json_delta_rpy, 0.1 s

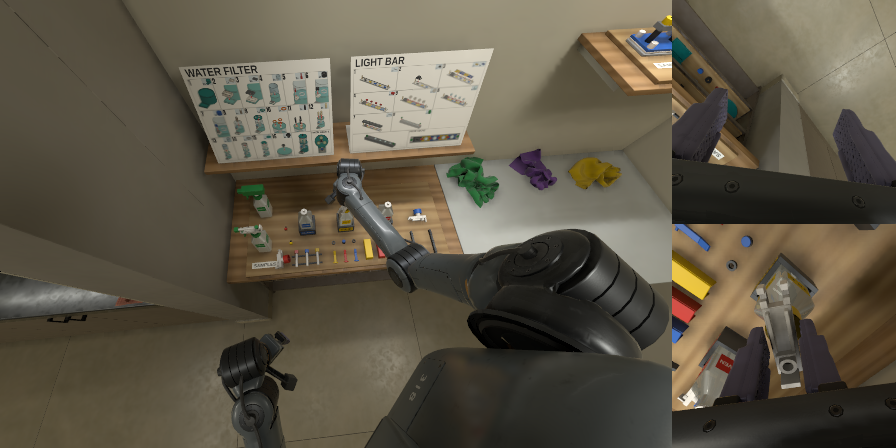R 479 -443 1055, 0 0 -100, 99 10 0, 29. L 310 91 1148, 0 0 -100, 0 100 0, 94. Base. Head -50 65. Camera 199 -47 1886, 28 -33 -90, -77 -64 0

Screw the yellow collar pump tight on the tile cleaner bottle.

{"right": {"grip": 0.38}}
